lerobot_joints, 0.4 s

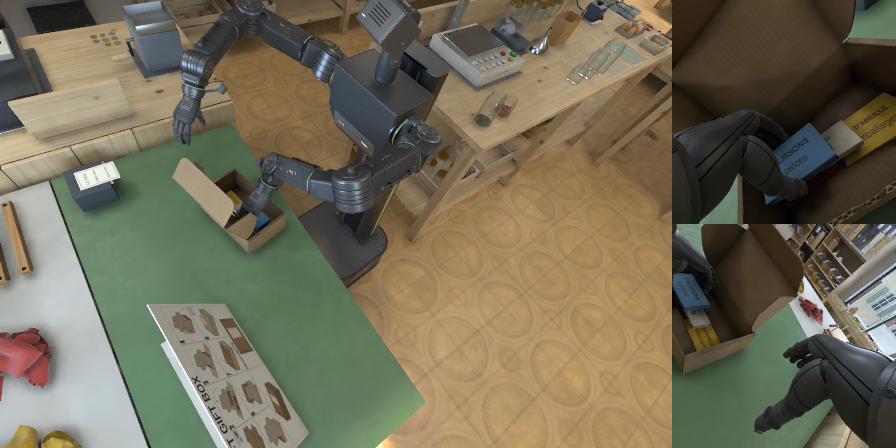R joints 114 72 -114 106 94 -51 5, 527 -307 198, -2 0 -100, 88 48 -1, 81, tips 13 -8 104, 18 86 105, 3 88 105, -10 86 102, -23 85 88. L joints 100 9 -120 102 55 -70 114, 509 -22 71, 0 0 -100, -99 -13 0, 54, tips 12 -3 104, 18 -70 105, 3 -70 106, -11 -70 102, -23 -66 92. Torso joints 693. Base. Camera 821 521 1036, -45 -31 -84, -75 64 16
{"right_j1.pos": 113.7, "right_j2.pos": 71.8, "right_j3.pos": -113.8, "right_j4.pos": 105.9, "right_j5.pos": 93.8, "right_j6.pos": -50.8, "right_j7.pos": 4.9, "right_grip.pos": 100, "right_thumb_x.pos": 12.7, "right_thumb_y.pos": -8.2, "right_thumb_z.pos": 103.8, "right_index_x.pos": 17.7, "right_index_y.pos": 86.4, "right_index_z.pos": 105.1, "right_middle_x.pos": 3.4, "right_middle_y.pos": 87.6, "right_middle_z.pos": 105.3, "right_ring_x.pos": -10.4, "right_ring_y.pos": 86.5, "right_ring_z.pos": 102.3, "right_little_x.pos": -23.2, "right_little_y.pos": 84.6, "right_little_z.pos": 87.6, "left_j1.pos": 100.0, "left_j2.pos": 8.9, "left_j3.pos": -120.2, "left_j4.pos": 102.0, "left_j5.pos": 54.9, "left_j6.pos": -70.3, "left_j7.pos": 114.0, "left_grip.pos": 67, "left_thumb_x.pos": 12.2, "left_thumb_y.pos": -3.3, "left_thumb_z.pos": 104.1, "left_index_x.pos": 17.9, "left_index_y.pos": -69.8, "left_index_z.pos": 105.2, "left_middle_x.pos": 3.2, "left_middle_y.pos": -70.1, "left_middle_z.pos": 105.6, "left_ring_x.pos": -10.6, "left_ring_y.pos": -70.0, "left_ring_z.pos": 102.2, "left_little_x.pos": -23.0, "left_little_y.pos": -65.7, "left_little_z.pos": 91.9, "t1.pos": 692.7, "forward.pos": 0.0, "left.pos": 0.0, "turn_left.pos": 0.0}

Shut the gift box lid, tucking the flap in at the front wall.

{"right_j1.pos": 125.1, "right_j2.pos": 61.9, "right_j3.pos": -110.4, "right_j4.pos": 99.8, "right_j5.pos": 101.0, "right_j6.pos": -64.8, "right_j7.pos": 12.2, "right_grip.pos": 100, "right_thumb_x.pos": 12.6, "right_thumb_y.pos": -10.3, "right_thumb_z.pos": 102.8, "right_index_x.pos": 17.7, "right_index_y.pos": 89.2, "right_index_z.pos": 103.6, "right_middle_x.pos": 3.3, "right_middle_y.pos": 89.4, "right_middle_z.pos": 104.9, "right_ring_x.pos": -10.3, "right_ring_y.pos": 89.9, "right_ring_z.pos": 102.4, "right_little_x.pos": -23.1, "right_little_y.pos": 87.7, "right_little_z.pos": 86.0, "left_j1.pos": 109.0, "left_j2.pos": 26.2, "left_j3.pos": -119.5, "left_j4.pos": 124.1, "left_j5.pos": 54.5, "left_j6.pos": -65.8, "left_j7.pos": 118.4, "left_grip.pos": 84, "left_thumb_x.pos": 12.2, "left_thumb_y.pos": 1.0, "left_thumb_z.pos": 104.2, "left_index_x.pos": 17.9, "left_index_y.pos": -78.4, "left_index_z.pos": 105.2, "left_middle_x.pos": 3.2, "left_middle_y.pos": -78.9, "left_middle_z.pos": 105.6, "left_ring_x.pos": -10.7, "left_ring_y.pos": -78.9, "left_ring_z.pos": 102.2, "left_little_x.pos": -23.0, "left_little_y.pos": -77.3, "left_little_z.pos": 90.9, "t1.pos": 692.1, "forward.pos": -0.1, "left.pos": -0.1, "turn_left.pos": 0.0}
